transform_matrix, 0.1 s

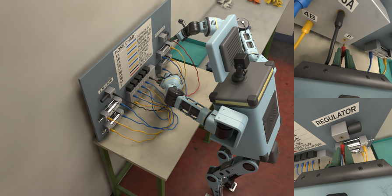R 660 -313 336, 77 7 -64, 1 -100 -10, 12. L 660 -120 83, 76 -24 -60, 0 -93 37, 12. Base. Camera -133 1167 1489, 40 -56 -72, -85 -53 -6
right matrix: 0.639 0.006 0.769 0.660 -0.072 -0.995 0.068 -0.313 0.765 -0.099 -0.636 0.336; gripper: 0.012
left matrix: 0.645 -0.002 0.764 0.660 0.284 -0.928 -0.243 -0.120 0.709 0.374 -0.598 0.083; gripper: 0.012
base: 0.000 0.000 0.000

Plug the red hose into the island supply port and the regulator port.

right matrix: 0.640 0.005 0.768 0.660 -0.073 -0.995 0.067 -0.313 0.765 -0.099 -0.636 0.337; gripper: 0.000
left matrix: 0.645 -0.001 0.764 0.660 0.285 -0.928 -0.242 -0.118 0.709 0.374 -0.598 0.083; gripper: 0.000
